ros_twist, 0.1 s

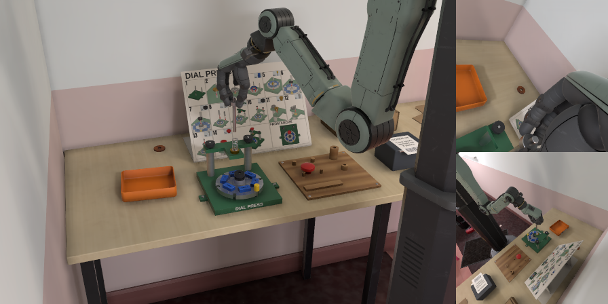R 569 82 1059, 0 0 -100, 97 26 0, 14, tips 19 39 148, 31 72 150, 8 72 150, -14 52 68. Base. Camera -532 768 1588, 76 -45 -47, -52 -85 -1

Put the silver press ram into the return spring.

twist: {linear: {x: -0.003, y: 0.000, z: -0.028}, angular: {x: -0.02, y: -0.03, z: 0.00}}
gripper: {position: 0.000}
thumb: {thumb_x: 0.000, thumb_y: 0.000, thumb_z: 0.000}
index: {index_x: 0.000, index_y: 0.000, index_z: 0.000}
middle: {middle_x: 0.000, middle_y: 0.000, middle_z: 0.000}
ring: {ring_x: 0.000, ring_y: 0.000, ring_z: 0.000}
cmd_vel: {linear: {x: 0.000, y: 0.000}, angular: {z: 0.00}}
